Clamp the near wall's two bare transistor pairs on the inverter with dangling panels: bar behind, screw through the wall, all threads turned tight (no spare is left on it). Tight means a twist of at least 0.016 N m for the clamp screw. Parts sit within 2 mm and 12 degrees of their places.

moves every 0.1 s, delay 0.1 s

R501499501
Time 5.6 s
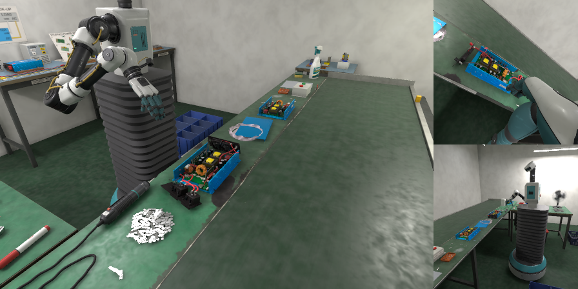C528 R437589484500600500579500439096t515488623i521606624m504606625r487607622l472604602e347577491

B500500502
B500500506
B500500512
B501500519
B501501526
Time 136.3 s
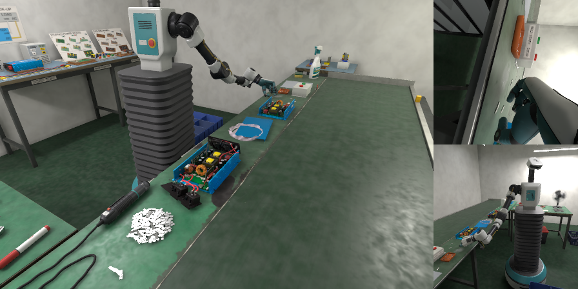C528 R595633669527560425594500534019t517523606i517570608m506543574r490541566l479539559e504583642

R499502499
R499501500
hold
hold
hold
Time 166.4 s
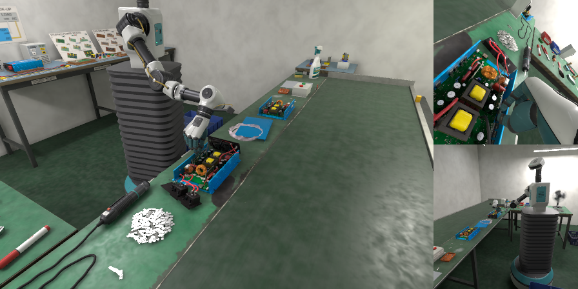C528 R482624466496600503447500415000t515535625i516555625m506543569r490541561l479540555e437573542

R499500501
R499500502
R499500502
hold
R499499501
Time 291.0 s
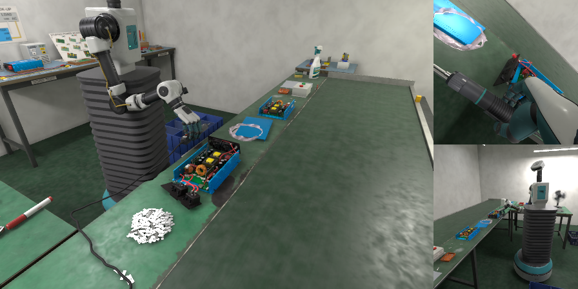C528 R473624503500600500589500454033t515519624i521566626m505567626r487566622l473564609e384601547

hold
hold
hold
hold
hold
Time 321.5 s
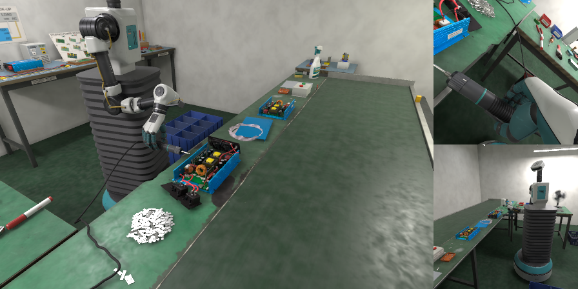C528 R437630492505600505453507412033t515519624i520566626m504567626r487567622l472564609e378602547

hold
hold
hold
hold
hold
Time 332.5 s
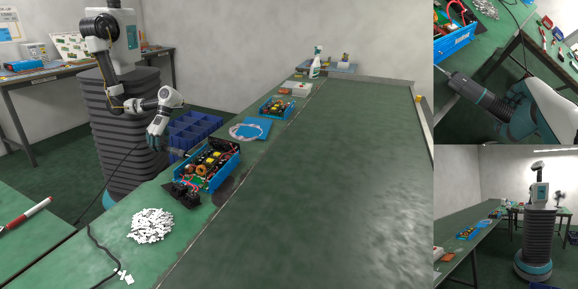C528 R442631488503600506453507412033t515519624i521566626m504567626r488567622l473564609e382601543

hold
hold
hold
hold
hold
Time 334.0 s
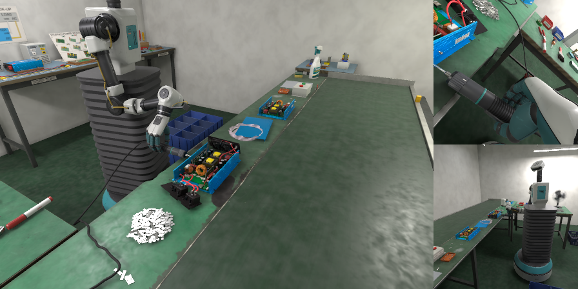C528 R442631488503600506453507412033t515519624i521566626m504567626r488567622l473564609e382601543

hold
hold
hold
hold
hold
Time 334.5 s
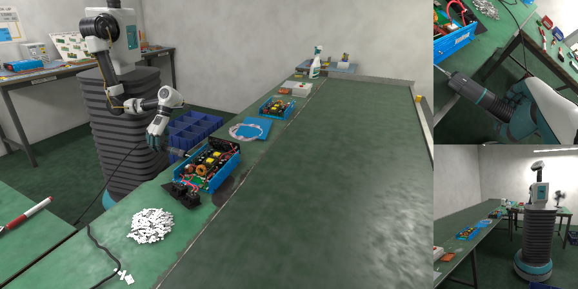C528 R442631488503600506453507412033t515519624i521566626m504567626r488567622l473564609e382601543

hold
hold
hold
hold
hold
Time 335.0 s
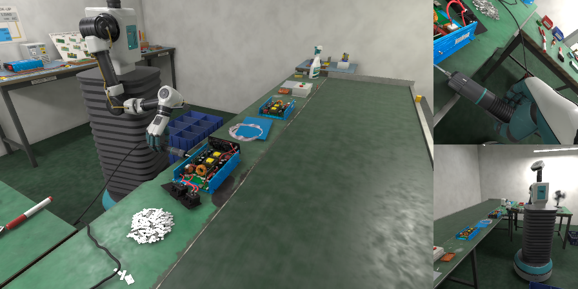C528 R442631488503600506453507412033t515519624i521566626m504567626r488567622l473564609e382601543

hold
hold
hold
hold
hold
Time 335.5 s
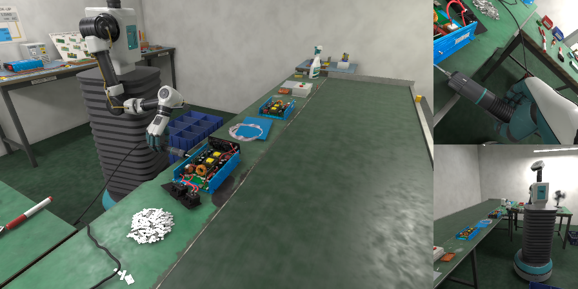C528 R442631488503600506453507412033t515519624i521566626m504567626r488567622l473564609e382601543

hold
hold
hold
hold
hold
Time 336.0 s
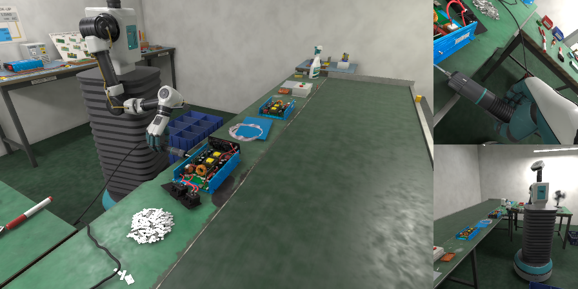C528 R442631488503600506453507412033t515519624i521566626m504567626r488567622l473564609e382601543

hold
hold
hold
hold
hold
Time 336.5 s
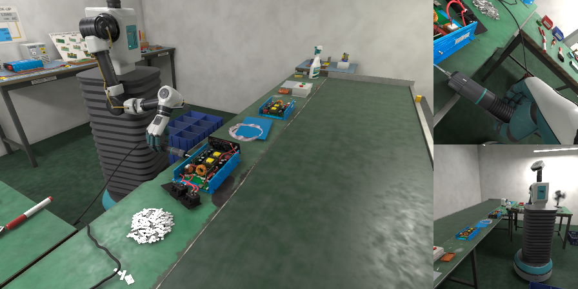C528 R442631488503600506453507412033t515519624i521566626m504567626r488567622l473564609e382601543

hold
hold
hold
hold
hold
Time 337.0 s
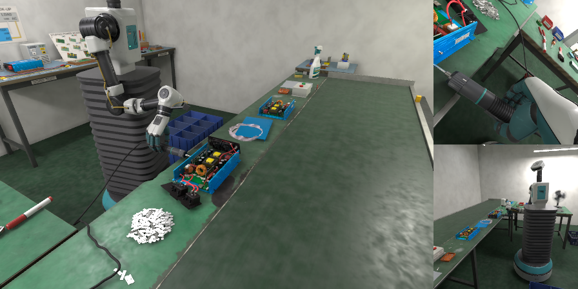C528 R442631488503600506453507412033t515519624i521566626m504567626r488567622l473564609e382601543

hold
hold
hold
hold
hold
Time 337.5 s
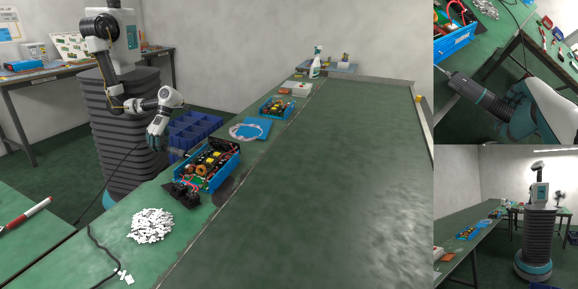C528 R442631488503600506453507412033t515519624i521566626m504567626r488567622l473564609e382601543

hold
hold
hold
hold
hold
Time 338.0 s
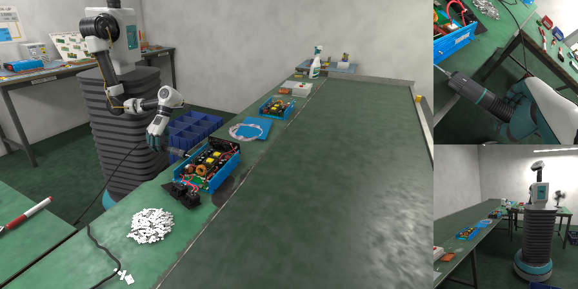C528 R442631488503600506453507412033t515519624i521566626m504567626r488567622l473564609e382601543

hold
hold
hold
hold
hold
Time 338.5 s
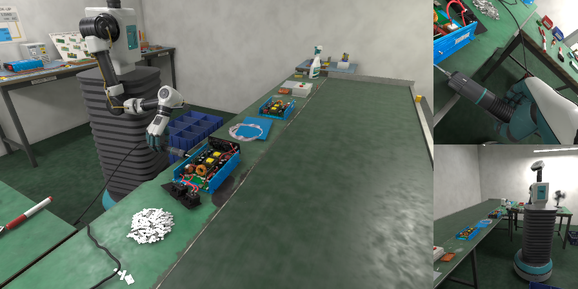C528 R442631488503600506453507412033t515519624i521566626m504567626r488567622l473564609e382601543

hold
R501497501
R502498502
R503498501
hold
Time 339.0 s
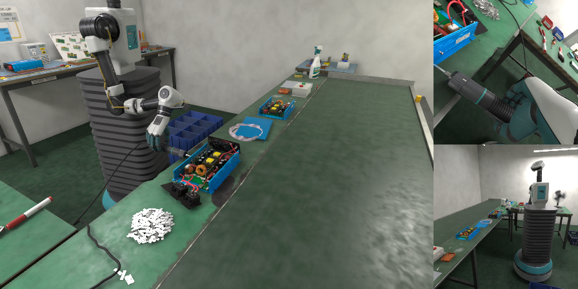C528 R442631488503600506453507412033t515519624i521566626m504567626r488567622l473564609e383601544

R501497500
R500497501
Rt501530491m500493498r500495498l500497499
hold
hold
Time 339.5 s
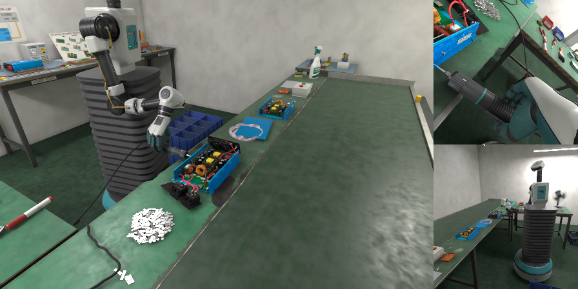C528 R443632488503600506453507412033t515519624i521566626m504567626r488567621l472564609e383601543

hold
hold
hold
hold
hold
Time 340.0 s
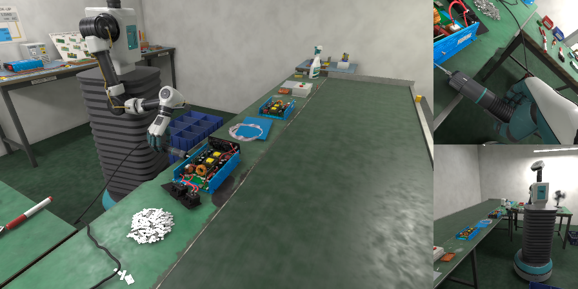C528 R443632488503600506453507412033t516519624i521567626m504567626r487566621l472563609e383601544

Rt499530491r500496499
hold
hold
hold
hold
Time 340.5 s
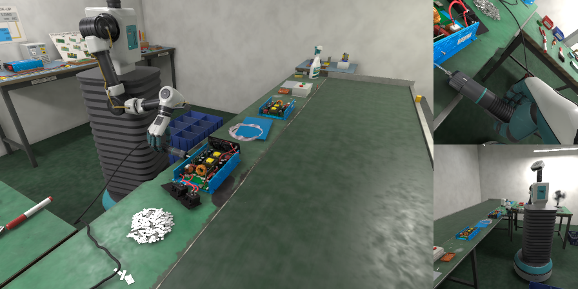C528 R443632488503600506453507412033t516519624i521567626m504567626r487567621l472563609e383601544

hold
hold
hold
hold
Rt498530491
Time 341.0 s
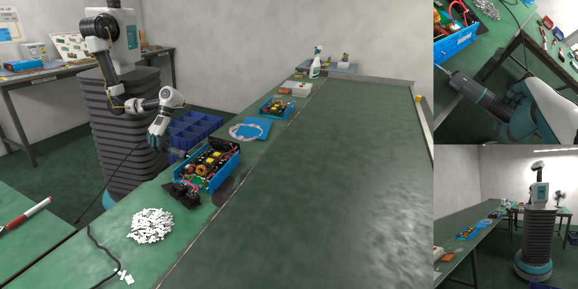C528 R443632488503600506453507412033t516519624i521567626m504567626r487567621l472563609e383601544

hold
hold
hold
hold
hold
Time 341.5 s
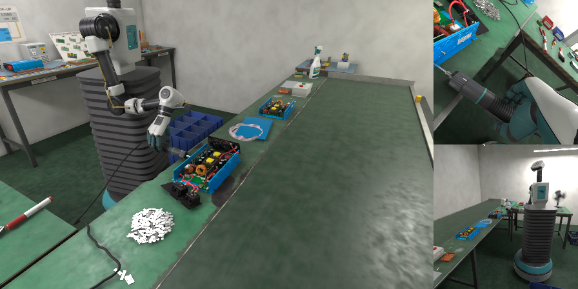C528 R443632488503600506453507412033t515519624i521567626m504567626r487567621l472563609e383601544

hold
hold
hold
hold
hold
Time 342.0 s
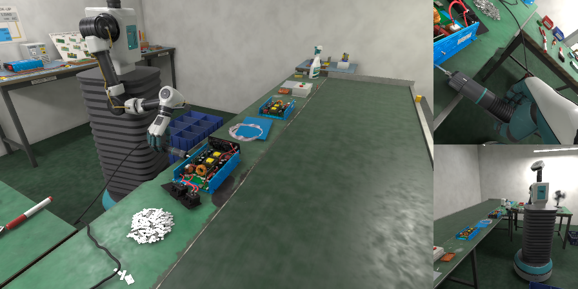C528 R443632488503600506453507412033t515519624i521567626m504567626r487567621l472563609e383601544

hold
hold
hold
hold
hold
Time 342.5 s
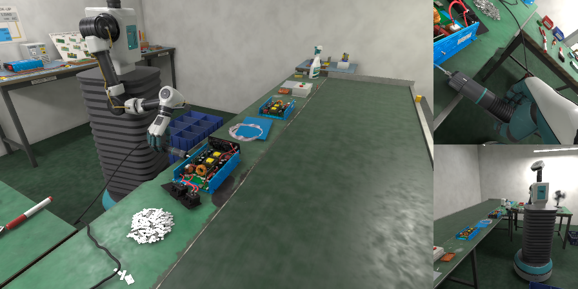C528 R443632488503600506453507412033t515519624i521567626m504567626r487567621l472563609e383601544

hold
hold
hold
Rt497530491m501492497r501495499
hold
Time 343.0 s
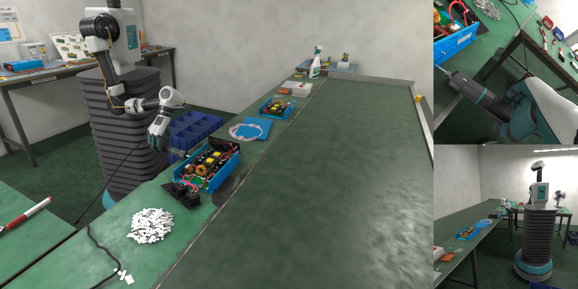C528 R443632488503600506453507412033t515519624i521567626m504567626r487567621l472563609e383601544

hold
hold
hold
hold
hold
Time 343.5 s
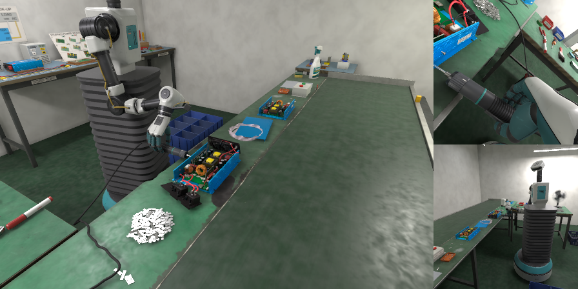C528 R443632488503600506453507412033t514519624i521567626m504567626r487567622l472564609e383601544

hold
hold
hold
hold
hold
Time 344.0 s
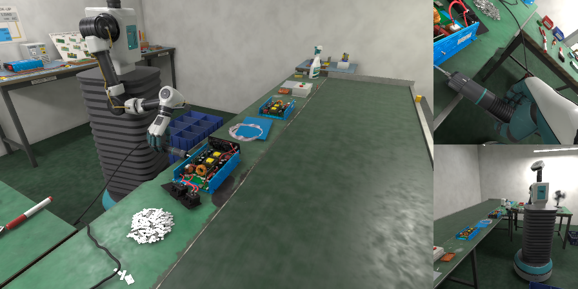C528 R443632488503600506453507412033t514519624i521567626m504567626r487567622l472564609e383601544

hold
hold
hold
hold
hold
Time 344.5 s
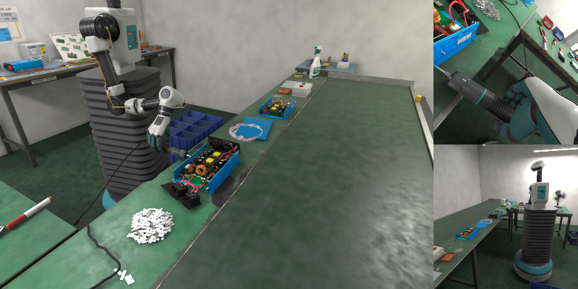C528 R443632488503600506453507412033t514519624i521567626m504567626r487567622l472564609e383601544

hold
hold
hold
hold
hold
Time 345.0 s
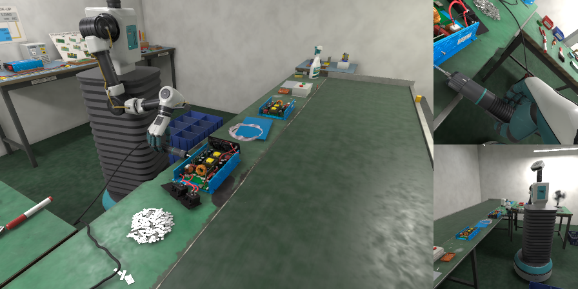C528 R443632488503600506453507412033t514519624i521567626m504567626r487567622l472564609e383601544

hold
Rt499530491l501498500
hold
hold
hold
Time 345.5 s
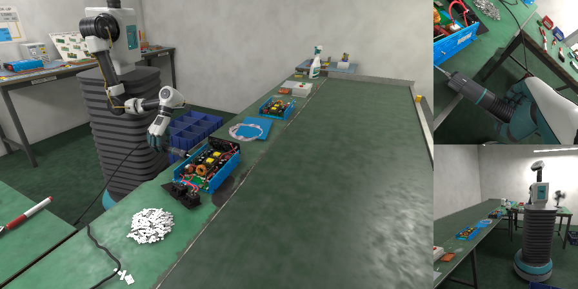C528 R443632488503600506453507412033t515519624i521567626m504567626r487567622l473564609e383601544

hold
hold
hold
hold
hold
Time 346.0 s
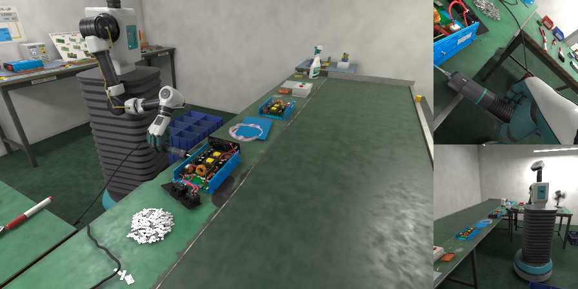C528 R443632488503600506453507412033t515519624i521567626m504567626r487567622l473564609e383601544

hold
hold
hold
hold
hold
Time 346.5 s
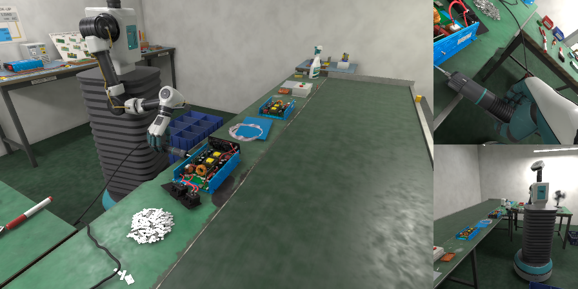C528 R443632488503600506453507412033t515519624i521567626m504567626r487567622l473564609e383601544

hold
hold
hold
hold
hold
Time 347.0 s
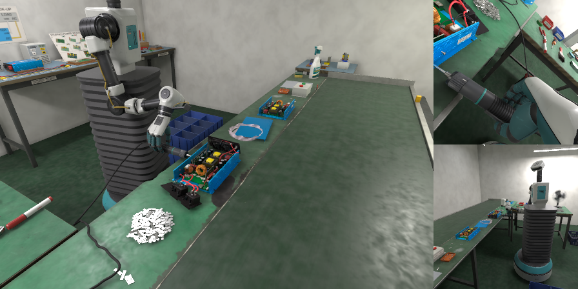C528 R443632488503600506453507412033t515519624i521567626m504567626r487567622l473564609e383601544

hold
hold
hold
hold
Rt500530491
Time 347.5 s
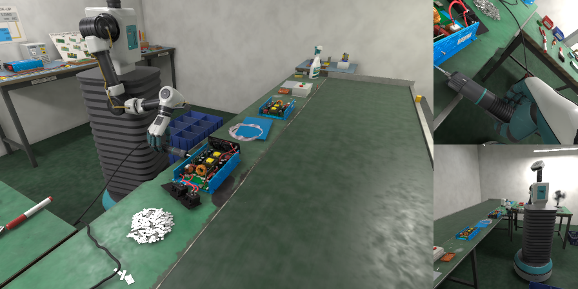C528 R443632488503600506453507412033t515519624i521567626m504567626r487567622l473564609e383601544

hold
hold
hold
hold
hold
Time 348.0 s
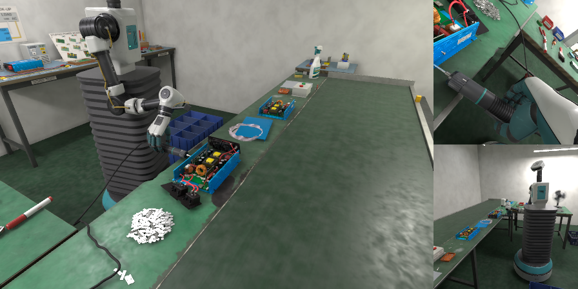C528 R443632488503600506453507412033t515519624i521567626m504567626r487567622l473564609e383601544

R499497500
hold
R499497500
hold
hold
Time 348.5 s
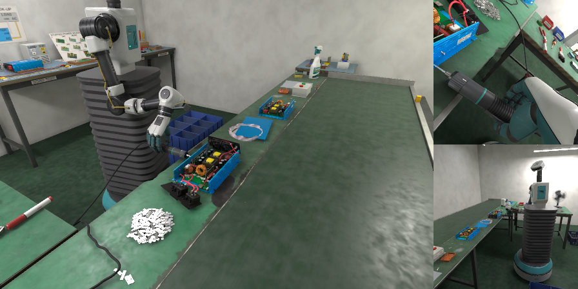C528 R443632488503600506453507412033t515519624i521567626m504567626r487567622l473564609e383601543

R501497500
hold
R501497500
R501496500500500500500
hold
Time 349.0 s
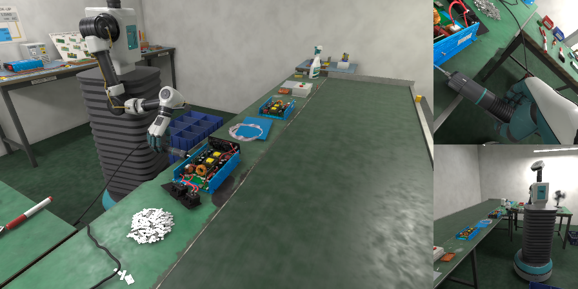C528 R443632488503600506453507412033t515519624i521567626m504567626r487567622l472564609e383601543

hold
R500497501
hold
hold
hold
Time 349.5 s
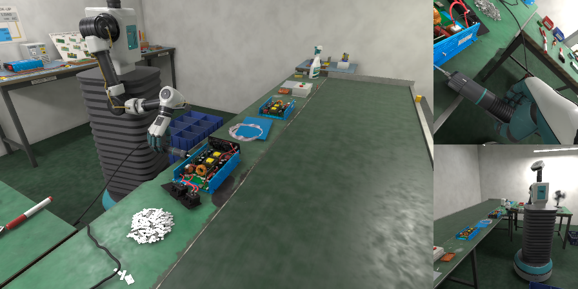C528 R443632488503600506453507412033t515519624i521567626m504567626r487567622l472564609e384601543

hold
hold
hold
hold
hold
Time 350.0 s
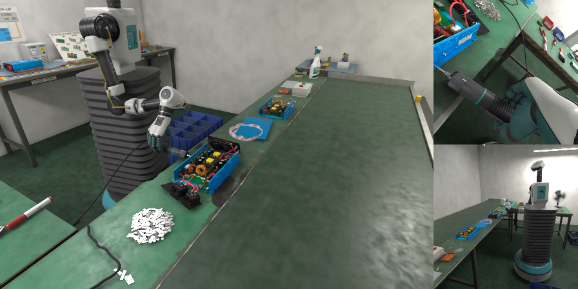C528 R443632488503600506453507412033t515519624i521567626m504567626r487567622l472564609e384601543

Rt501530491
hold
hold
hold
hold
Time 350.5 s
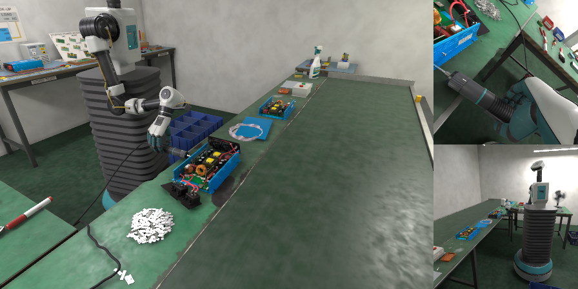C528 R443632488503600506453507412033t515519624i521567626m504567626r487567622l473564609e384601543

hold
hold
hold
R500497501
R501497500
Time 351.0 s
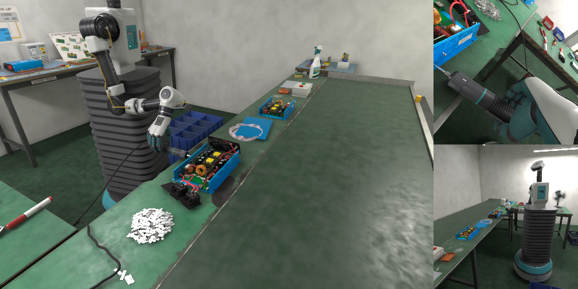C528 R443632488503600506453507412033t515519624i521567626m504567626r487567622l473564609e384601543

hold
hold
hold
R501497501
hold
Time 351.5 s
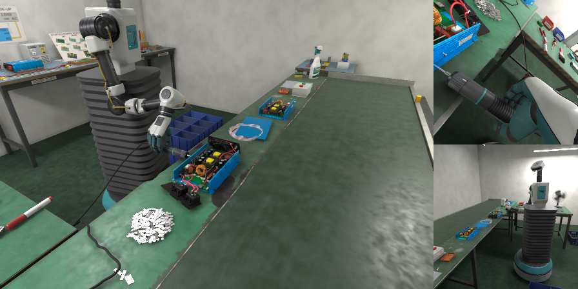C528 R443632488503600506453507412033t515519624i521567626m504567626r487567622l473564609e384601543

hold
hold
R500497500
hold
hold
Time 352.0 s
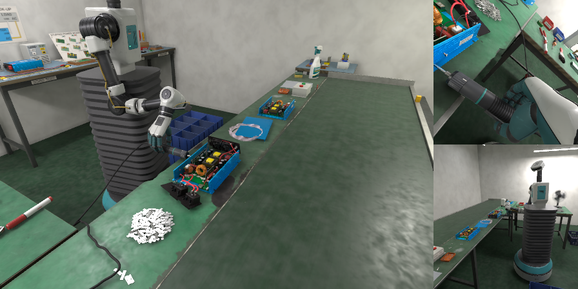C528 R444632488503600506453507412033t515519624i521567626m504567626r487567622l473564609e384601543

R501496501
hold
hold
hold
hold
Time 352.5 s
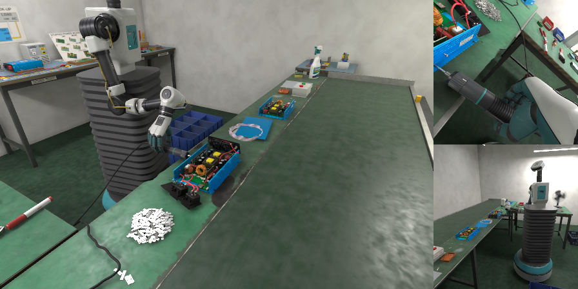C528 R444631487503600506453506412033t515519624i521567626m504567626r487567622l473564609e385600543

R500497500
hold
hold
R500497501
hold
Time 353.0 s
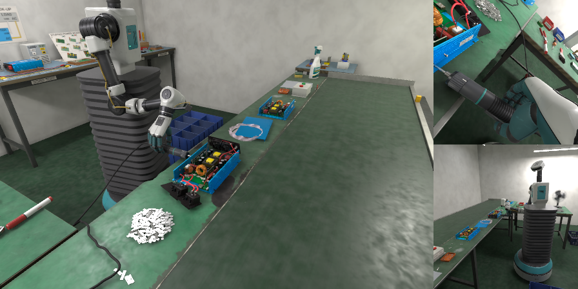C528 R444632487503600506453507412033t515519624i521567626m504567626r487567622l473564609e385600542

hold
hold
hold
hold
hold
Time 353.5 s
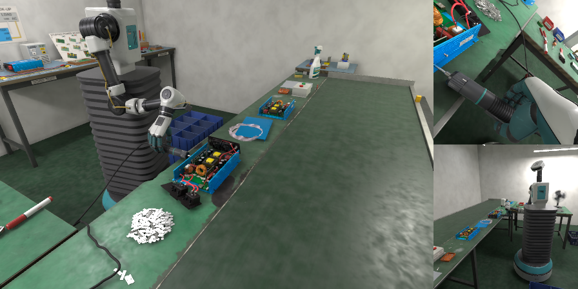C528 R444632487503600506453506412033t515519624i521567626m504567626r487567622l473564609e385600542

hold
hold
hold
hold
hold
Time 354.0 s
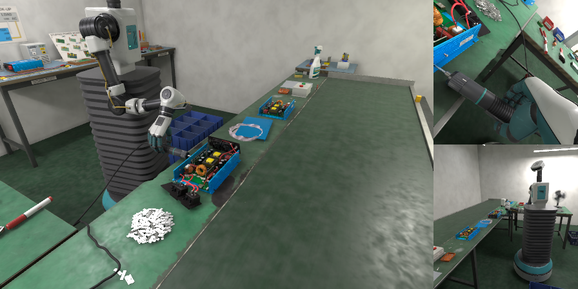C528 R444632487503600506453507412033t515519624i521567626m504567626r487567622l473564609e385600542

hold
hold
hold
hold
hold
